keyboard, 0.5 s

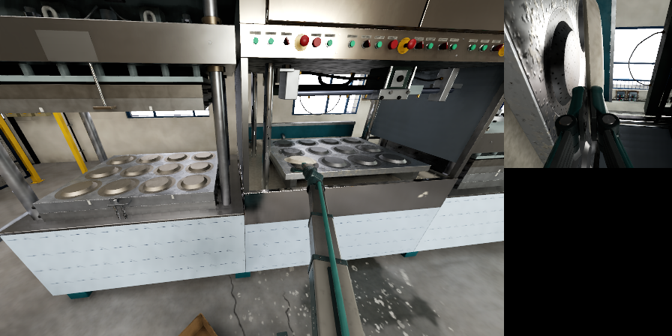R 342 462 1003, 6 14 99, 1 -99 14, 2. Base. Camera 1510, 0 43 90, 100 0 0

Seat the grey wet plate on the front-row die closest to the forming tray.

> a27 f1 s116 q11 x2
